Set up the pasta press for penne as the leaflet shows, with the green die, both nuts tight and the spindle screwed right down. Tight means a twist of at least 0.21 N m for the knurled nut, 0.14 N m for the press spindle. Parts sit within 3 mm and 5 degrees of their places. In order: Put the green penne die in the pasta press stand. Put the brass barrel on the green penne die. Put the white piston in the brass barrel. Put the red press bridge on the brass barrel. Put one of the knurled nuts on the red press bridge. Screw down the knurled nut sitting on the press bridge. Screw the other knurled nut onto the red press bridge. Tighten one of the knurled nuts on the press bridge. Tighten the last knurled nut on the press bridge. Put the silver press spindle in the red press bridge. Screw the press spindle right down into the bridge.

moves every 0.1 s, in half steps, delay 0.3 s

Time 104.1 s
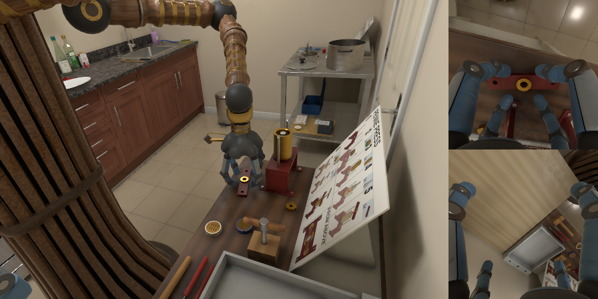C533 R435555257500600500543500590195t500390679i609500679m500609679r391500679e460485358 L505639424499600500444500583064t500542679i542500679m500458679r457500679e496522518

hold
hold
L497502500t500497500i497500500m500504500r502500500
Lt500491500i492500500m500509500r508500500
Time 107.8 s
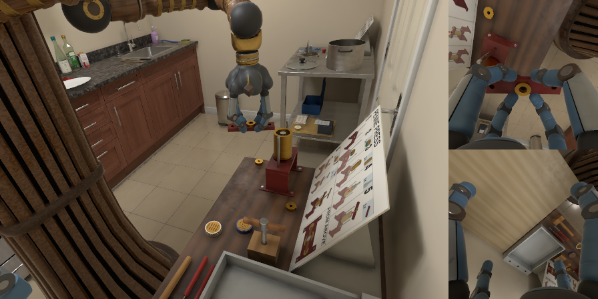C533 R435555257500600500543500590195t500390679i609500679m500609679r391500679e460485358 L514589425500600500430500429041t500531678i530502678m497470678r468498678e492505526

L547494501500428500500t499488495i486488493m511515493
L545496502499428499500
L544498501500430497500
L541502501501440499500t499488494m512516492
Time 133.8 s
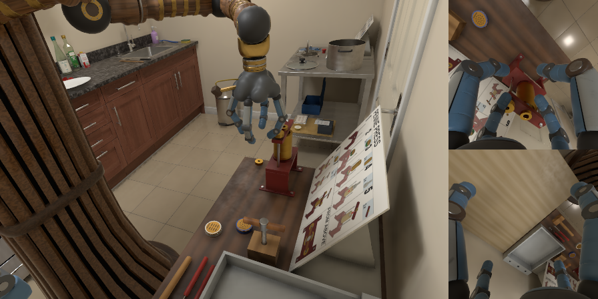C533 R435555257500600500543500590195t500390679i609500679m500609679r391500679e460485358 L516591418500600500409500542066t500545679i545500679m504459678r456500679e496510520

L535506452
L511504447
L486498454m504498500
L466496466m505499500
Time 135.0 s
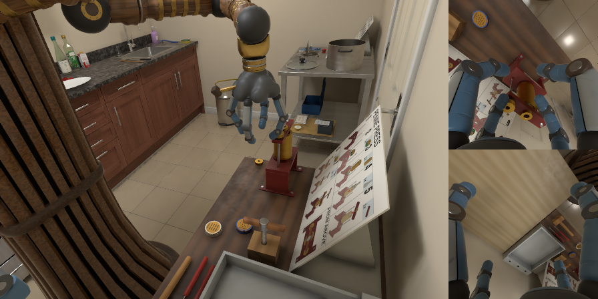C533 R435555257500600500543500590195t500390679i609500679m500609679r391500679e460485358 L516591418500600500409500542070t500545679i545500679m506455678r456500679e496511520

L534506454
L511502447m500495501
L487500453m504494502
L467498463m506495502
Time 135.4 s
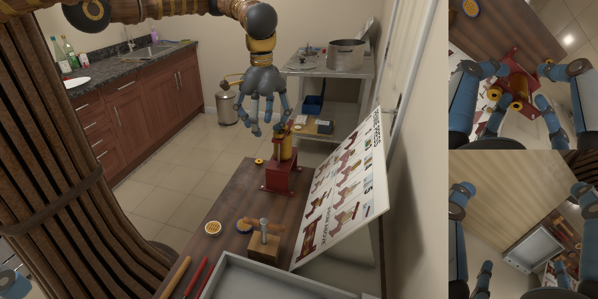C533 R435554258500600500543500590195t500390679i609500679m500609679r391500679e460485358 L524591424500600500409500542065t500545679i545500679m500460678r456500679e494510523

L456496483m507501500
L455496503m508507499
L459496523m507510498
L471494539m503512497
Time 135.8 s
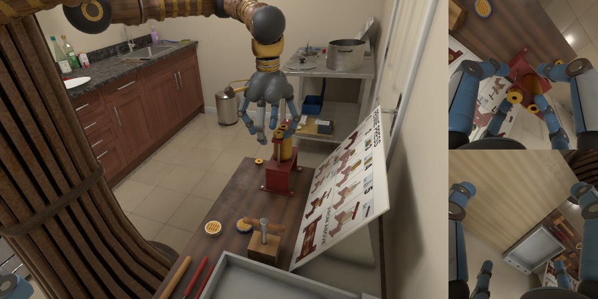C533 R435555257499600500543500590195t500390679i609500679m500609679r391500679e460485358 L525592416500600501409500541076t500545679i545500679m493449680r456500679e499511515

L494490554m499510497
L517492558m499506498e474498540
R499500499 L535500525m496500500e494508508
L546506480m496497501
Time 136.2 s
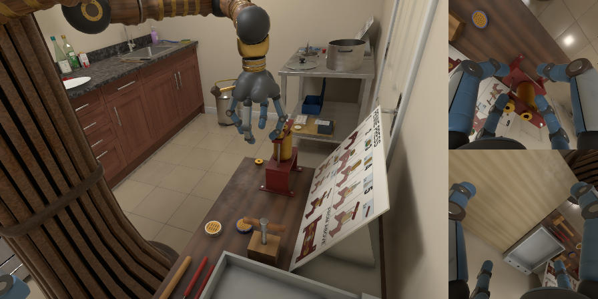C533 R435555257500600500543500590195t500390679i609500679m500609679r391500679e460485358 L516591418500600500409500542071t500545679i545500679m507454679r456500679e496510520

L534506454m496496501
L510502448
L486500454m504494502
L467498463m509496502
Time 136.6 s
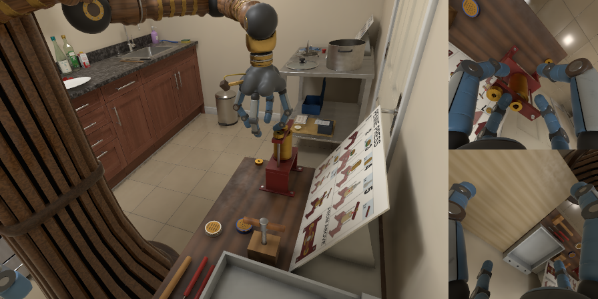C533 R435554258500600500543500590195t500390679i609500679m500609679r391500679e460485358 L524591424500600500409500542065t500545679i545500679m501460677r456500679e494511523

L457498482m510502501
L457496500m507507499
L471496507m504509498
L486498505m500509498
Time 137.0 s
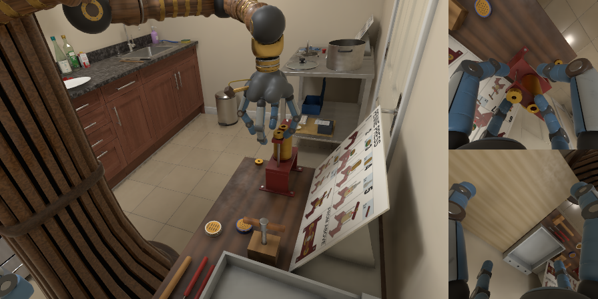C533 R435555257499600500543500590195t500390679i609500679m500609679r391500679e460485358 L524592415500600501409500541077t500545679i545500679m495448680r456500679e499511515

L496500501m498504499
Lm497501500
Lm496499500
hold
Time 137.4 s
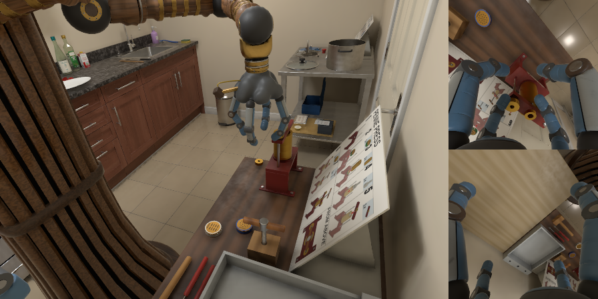C533 R435554258500600500543500590195t500390679i609500679m500609679r391500679e460485358 L518592415500600500409500542070t500545679i545500679m504455679r456500679e498511517

L495496497t500494500i494500500m497506500r506500500
L491494490t500489500i488500500m498511500r511500500
L489488488500496500500t500488500i488500500m499512500r512500500
L493480493500488500500t500497499i494500498m500505498r505500498
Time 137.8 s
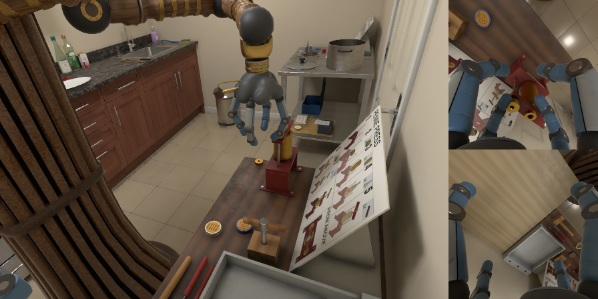C533 R435555257500600500543500590195t500390679i609500679m500609679r391500679e460485358 L518592415500600500409500542069t500545679i545500679m502456679r456500679e498511517

L497470505500478500500t500491496i485500494m500514494r515500494
L499460523500472500500t500499499i498500499m500502499r502500499e491490516
L502478547500468500500t500493498i490500497m500509497r509500497e478500536
L503520572500468500500t500489496i485500493m500515494r514500494e463518557
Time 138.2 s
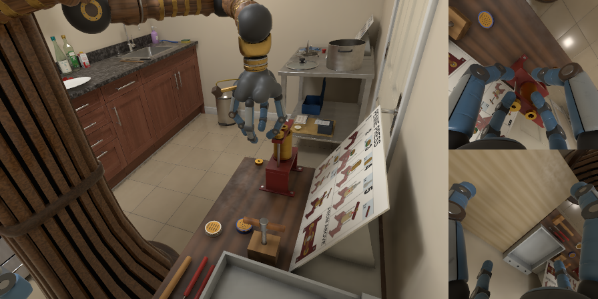C533 R435555258500600500543500590195t500390679i609500679m500609679r391500679e460485358 L517590413500600500408500538047t500534679i533500679m500467679r466500679e499510515

L505554587500468500500t500486493i480500489m500520490r520500490
L507564585500468500500t500505504i509500505m500492505r492500505
L507564583500468500500t500511506m500484508
L504568580500468500500i517500509
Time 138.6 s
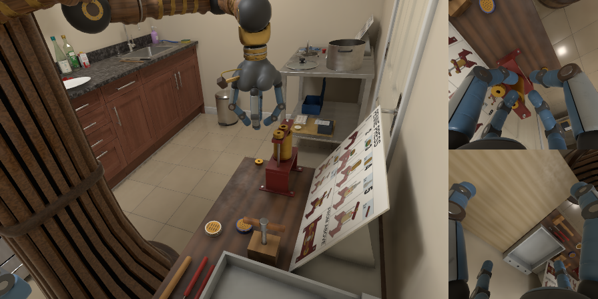C533 R435555257500600500543500590195t500390679i609500679m500609679r391500679e460485358 L518587423500600500401500516029t500526675i522500674m500477674r477500674e493509524

L503576570501470499500e454546541
L501588552501476499500e465556524
L500592533501484499500r499500500e478554509
L499592514e492552494
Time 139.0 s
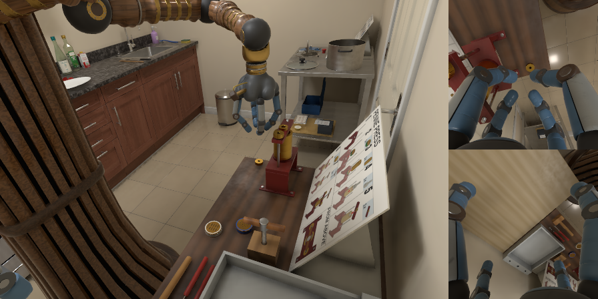C533 R435555258500600500543500590195t500390679i609500679m500609679r391500679e460485358 L520602442499600500400499490039t500530679i529500679m500471678r471500679e481517538

L499580501e499546487
L497562497e501538486
L496542498
L497524500
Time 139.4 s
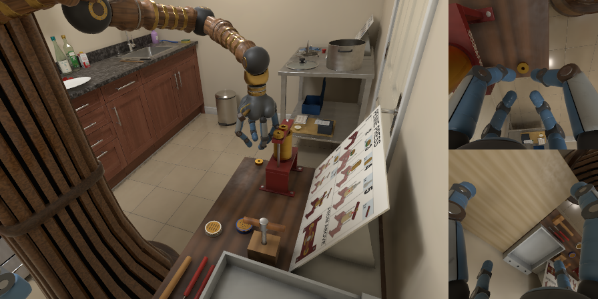C533 R435555258500600500543500590195t500390679i609500679m500609679r391500679e460485358 L521623451499600500403499478042t500531679i531500679m500469679r469500679e475529541

L497510500
hold
hold
hold
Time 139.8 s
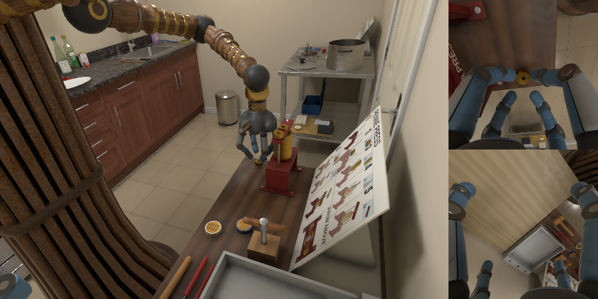C533 R435555257500600500543500590195t500390679i609500679m500609679r391500679e460485358 L521634450500600500402500478042t500531679i531500679m500469679r469500679e475535540

hold
L497508500
L499520501
L499526501
L497526500
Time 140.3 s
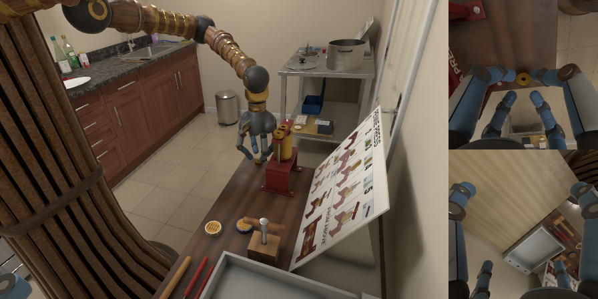C533 R435555257500600500543500590195t500390679i609500679m500609679r391500679e460485358 L521635450500600500402500478042t500531679i531500679m500469679r469500679e475535540

L497520500500500500500
L497510500
L497502500
L499500499
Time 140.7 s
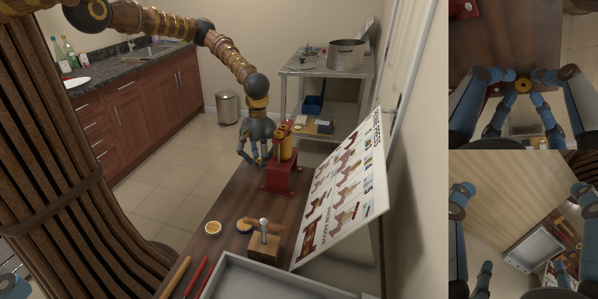C533 R435555258500600500543500590195t500390679i609500679m500609679r391500679e460485358 L521640451500600500402500478042t500531679i531500679m500469679r469500679e474538539

hold
hold
L497498500t500497500i497500500m500502500r503500500
L497500500t500492500i491500500m500508500r509500500
Lt500496500i497500499m500503500r503500499
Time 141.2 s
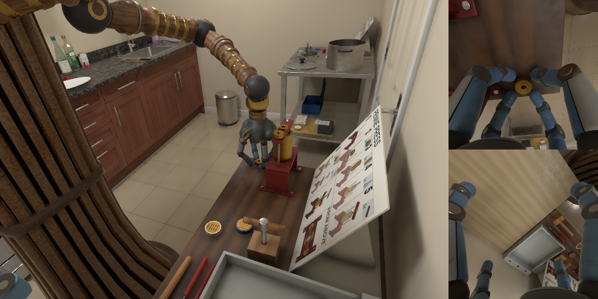C533 R435555257500600500543500590195t500390679i609500679m500609679r391500679e460485358 L521642451500600500402500478042t500531679i531500679m500469679r469500679e475539538

Lt500494497i490500496m500509496r510500496
Lt500487493i481500490m500519490r519500490
Lt500481490i473500485m500527485r527500485
Li474500485m500525486r526500485
hold
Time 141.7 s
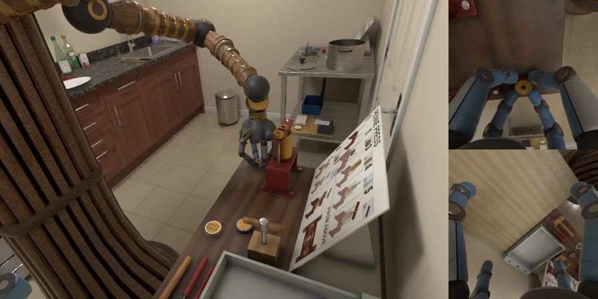C533 R435555257500600500543500590195t500390679i609500679m500609679r391500679e460485358 L521642451500600500402500478031t500525678i524500678m500475678r475500678e474539538

L496494498m498523487
L497490500i474498484r524502486
L497482500e499500501
L497474500
